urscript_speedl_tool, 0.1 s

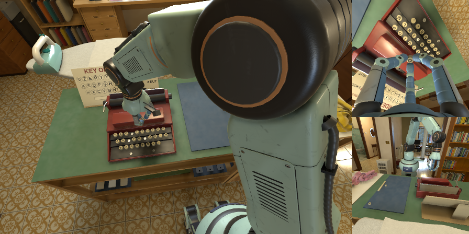R -133 520 344, 0 100 5, -90 2 -43, 14, tips 0 -15 147, 13 7 147, -13 7 147. Base. Head -8 56. Camera 1515, 0 83 56, 100 0 0

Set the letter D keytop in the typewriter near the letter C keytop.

speedl(in_tool([-0.002, 0.168, 0.034, 0.01, -0.01, -0.28]), a=5)
rq_move(255)
set_thumb([0.000, 0.000, 0.000])
set_index([0.000, 0.000, 0.000])
set_middle([0.000, 0.000, 0.000])
set_base([0.000, 0.000, 0.00])
set_head([0.00, 0.00])
